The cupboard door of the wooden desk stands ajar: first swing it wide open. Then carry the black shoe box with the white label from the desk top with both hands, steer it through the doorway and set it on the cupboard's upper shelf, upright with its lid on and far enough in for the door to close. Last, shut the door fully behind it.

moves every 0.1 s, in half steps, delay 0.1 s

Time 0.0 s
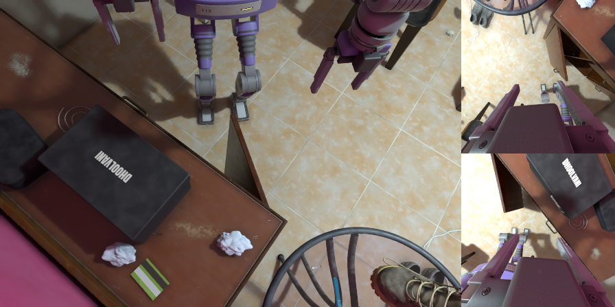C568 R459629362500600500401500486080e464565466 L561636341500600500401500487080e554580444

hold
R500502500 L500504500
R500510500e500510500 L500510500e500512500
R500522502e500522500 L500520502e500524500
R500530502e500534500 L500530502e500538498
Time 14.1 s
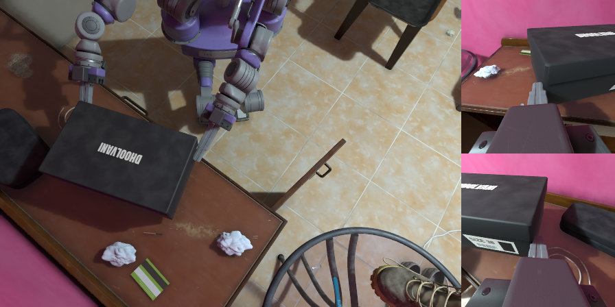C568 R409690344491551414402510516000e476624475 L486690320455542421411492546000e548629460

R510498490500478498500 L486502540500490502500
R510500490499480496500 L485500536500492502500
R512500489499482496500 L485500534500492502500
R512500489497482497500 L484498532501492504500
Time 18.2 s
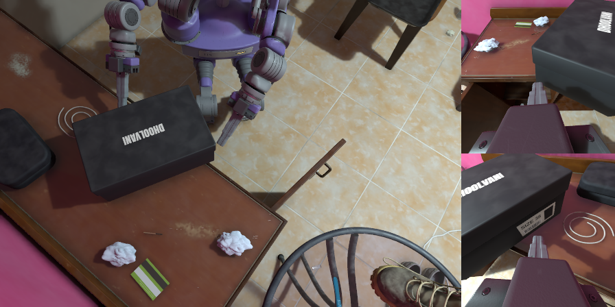C568 R432698360488569428406516531000e480626497 L502697333450561439419493559000e552626468

R551504526503532497500 L513500466486530511500
R550504524500532498500 L507500466486530511500
R550506524496532501500 L497500466486530513500
R551508520495534503500 L481504467486530513500
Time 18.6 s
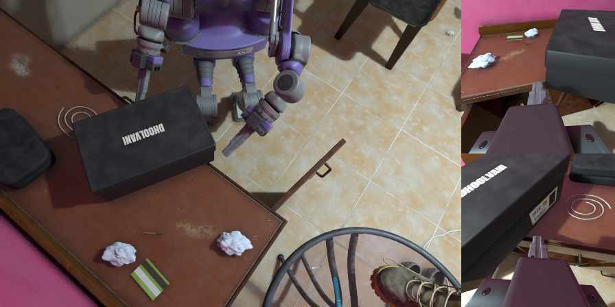C568 R443698366474571434416517552000e468628507 L505697325433551446435494575000e552631457

R553510517493534504500 L466506466489530515500
R552510511493532504500 L454508467491530514500
R549510508493530504500 L446508469492528512500
R542508507495526503500 L447508474493526508500
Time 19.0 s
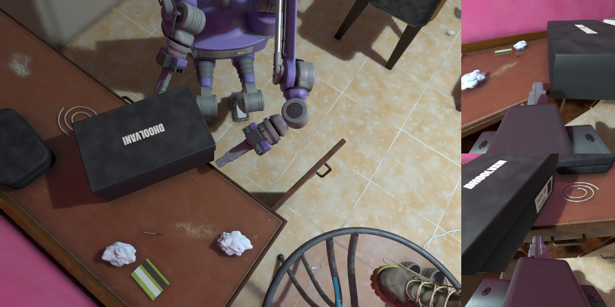C568 R455700370457567439430518569000e452626502 L499698318418539459453495588000e552639442

R536508507498520502500 L455508479497520505500
R524506505500512500500 L471506488498514502500
R511502502 L487502495498506502500
R502500502500502500500
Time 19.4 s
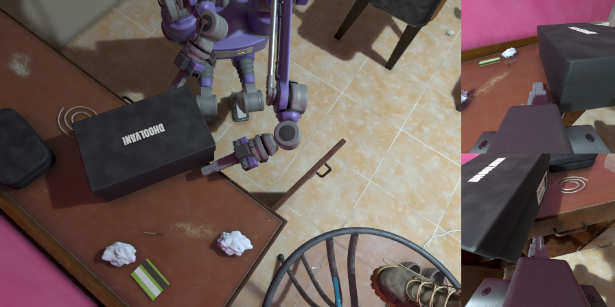C568 R462702371447564445441518578000e449625491 L490700313411534471468496595000e550648431

R500500500
hold
R504500491 L496500511502504500500
R512500479502502498500 L489500525504512501500
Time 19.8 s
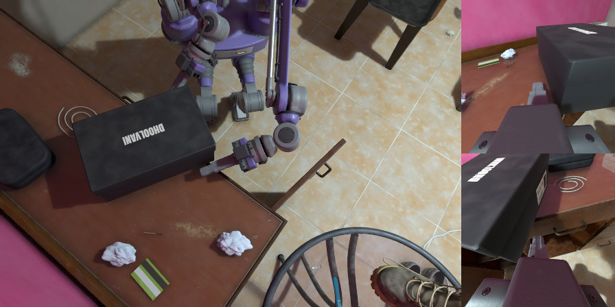C568 R463702371446564445441518579000e449624490 L489700313410534471468497595000e550649431

R516502472 L486502532504514501500
R516502472500502500500 L486502532504514501500
R514500479 L487500527504510501500
R512500479 L489500523
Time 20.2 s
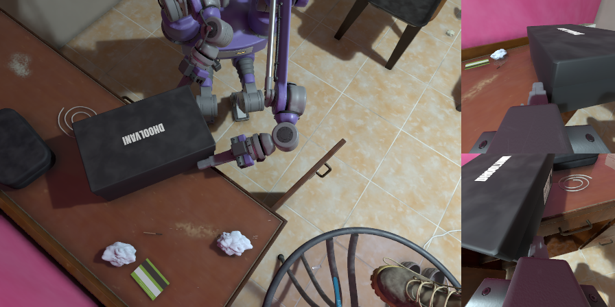C568 R465702366446565447443518580000e452624484 L487700319408534480476494597000e550649431

R510500479 L486500521
R509500484
R507490486 L487490515
R509474486 L487474515
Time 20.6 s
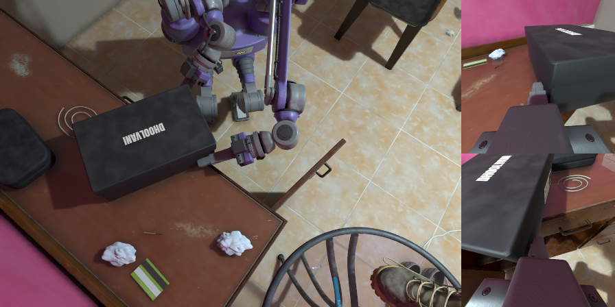C568 R466702366444565449444517581000e453623482 L487700320408534479475493597000e550648432

R509460486 L485460516
R509456484 L485456517
R507466484 L485466517
hold
